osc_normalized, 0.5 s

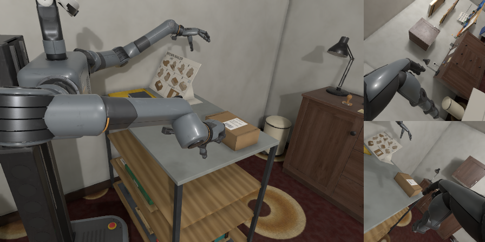R 533 -260 1016, 31 29 -90, 66 62 43, 53, tips 17 -1 124, 28 94 125, 6 44 75, -13 40 67. L 739 578 1188, 60 14 -79, -79 24 -56, 96, tips 16 13 122, 29 -104 124, 6 -107 125, -18 -107 121. Base. Camera 262 -894 1447, 23 86 -46, 97 -23 5

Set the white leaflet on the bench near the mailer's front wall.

[0.000, 0.000, 0.000, 0.000, 0.000, 0.000, -0.12, 0.000, 0.000, 0.000, 0.000, 0.000, 0.000, 0.000, 0.000, 0.000, 0.000, 0.000, 0.000, -0.437, 0.573, -0.215, -0.374, 0.505, 0.615, -1.00, 0.000, 0.000, 0.000, 0.000, 0.000, 0.000, 0.000, 0.000, 0.000, 0.000, 0.000, 0.000, 0.000, 0.000, 0.000]
